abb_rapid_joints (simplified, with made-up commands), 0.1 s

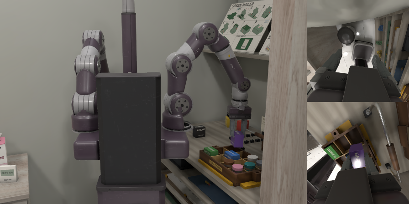R joints 78 1 29 118 1 32 -79, 122 -461 140, 0 2 -100, 2 -100 -2, 39. L joints -4 18 22 102 0 38 4, 430 162 133, 0 0 -100, 0 -100 0, 94. Torso joints 725. Base. Camera -1270 -67 605, 97 -2 -22, -2 -100 -1
T_ROB_R: MoveAbsJ [77.7,0.8,29.4,118.5,1.0,32.4,-79.5], v10, fine, tool0;
T_ROB_R: g_MoveTo 39.1;
T_ROB_L: MoveAbsJ [-4.0,18.0,21.8,102.4,0.1,37.9,3.9], v10, fine, tool0;
T_ROB_L: g_MoveTo 94.0;
Set_torso [724.8];
Set_base [0.0,0.0,0.0];

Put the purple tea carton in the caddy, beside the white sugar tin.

T_ROB_R: MoveAbsJ [83.3,3.5,29.4,116.2,0.0,31.4,-100.1], v300, fine, tool0;
T_ROB_R: g_MoveTo 37.0;
T_ROB_L: MoveAbsJ [-3.9,18.0,21.7,102.4,0.0,38.0,3.9], v10, fine, tool0;
Set_torso [723.8];
Set_base [-0.1,0.1,0.0];
